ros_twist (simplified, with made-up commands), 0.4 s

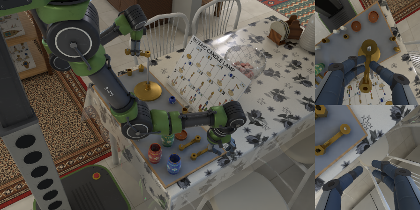R 542 -409 888, 32 -15 -94, 80 -49 35, 18, tips 0 -18 146, 12 17 147, -12 17 146. L 465 170 1047, -4 4 -100, 59 80 1, 6, tips 0 12 145, 12 -11 146, -12 -11 146. Base. Camera -96 -844 1892, 39 57 -72, 84 -54 3

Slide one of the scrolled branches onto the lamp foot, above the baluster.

right_twist: {linear: {x: -0.014, y: 0.093, z: -0.055}, angular: {x: 0.42, y: 0.35, z: -1.08}}
right_gripper: {position: 0.018}
right_thumb: {thumb_x: 0.000, thumb_y: 0.000, thumb_z: 0.000}
right_index: {index_x: 0.000, index_y: 0.000, index_z: 0.000}
right_middle: {middle_x: 0.000, middle_y: 0.000, middle_z: 0.000}
left_twist: {linear: {x: 0.000, y: 0.000, z: 0.000}, angular: {x: 0.00, y: 0.00, z: 0.00}}
left_gripper: {position: 0.000}
left_thumb: {thumb_x: 0.000, thumb_y: 0.000, thumb_z: 0.000}
left_index: {index_x: 0.000, index_y: 0.000, index_z: 0.000}
left_middle: {middle_x: 0.000, middle_y: 0.000, middle_z: 0.000}
cmd_vel: {linear: {x: 0.000, y: 0.000}, angular: {z: 0.000}}
